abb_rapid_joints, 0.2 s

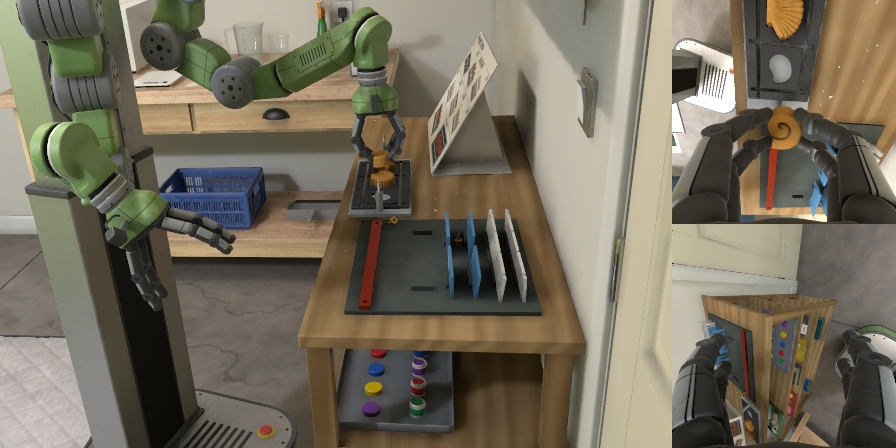R joints 56 -28 20 132 164 141 -117, 335 -313 129, 56 22 -80, -73 -32 -60, 126, tips 18 -74 147, 18 74 147, -18 74 147, -18 -74 147. L joints 6 -32 81 68 120 149 -45, 446 232 136, 6 0 -100, 93 35 6, 21, tips 19 17 145, 18 -20 145, -18 -20 145, -18 22 146. Torso joints 784. Base. Camera 947 -1101 640, -38 82 -42, 92 39 -6
T_ROB_R: MoveAbsJ [56.4,-28.5,19.7,132.4,163.7,141.2,-116.5], vmax, fine, tool0;
T_ROB_R: g_MoveTo 126.1;
T_ROB_R: Set_thumb [18.4,-73.8,146.7];
T_ROB_R: Set_index [18.4,73.7,146.7];
T_ROB_R: Set_middle [-18.4,73.7,146.7];
T_ROB_R: Set_ring [-18.4,-73.6,146.7];
T_ROB_L: MoveAbsJ [5.6,-31.6,80.6,67.6,119.6,148.6,-45.4], vmax, fine, tool0;
T_ROB_L: g_MoveTo 20.7;
T_ROB_L: Set_thumb [18.9,17.1,145.4];
T_ROB_L: Set_index [18.4,-19.7,145.4];
T_ROB_L: Set_middle [-18.4,-19.8,145.5];
T_ROB_L: Set_ring [-18.4,21.6,145.6];
Set_torso [784.1];
Set_base [0.0,0.0,0.0];

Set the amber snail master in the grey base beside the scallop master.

T_ROB_R: MoveAbsJ [56.3,-28.4,20.2,132.6,163.0,142.2,-116.8], vmax, fine, tool0;
T_ROB_R: Set_index [18.4,73.6,146.7];
T_ROB_L: MoveAbsJ [11.2,-31.4,77.8,67.0,120.4,147.2,-37.0], vmax, fine, tool0;
T_ROB_L: g_MoveTo 5.9;
T_ROB_L: Set_thumb [18.2,2.6,139.4];
T_ROB_L: Set_index [18.4,2.6,136.3];
T_ROB_L: Set_middle [-18.4,4.1,135.5];
T_ROB_L: Set_ring [-18.4,-3.5,135.6];
Set_torso [780.7];
